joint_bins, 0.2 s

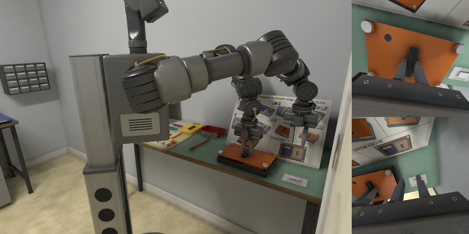R joints 104 -5 -131 55 -62 35 -69, 649 -83 932, 0 0 -100, 68 -74 0, 30. L joints 100 -3 -120 92 -59 9 47, 489 14 856, 0 0 -100, 68 -73 0, 21. Torso joints 721. Base. Camera 83 -805 1299, 11 95 -30, 99 -13 -4

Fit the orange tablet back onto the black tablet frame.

128 127 128 127 128 128 128 69 126 128 127 127 129 127 127 0 128 128 128 128
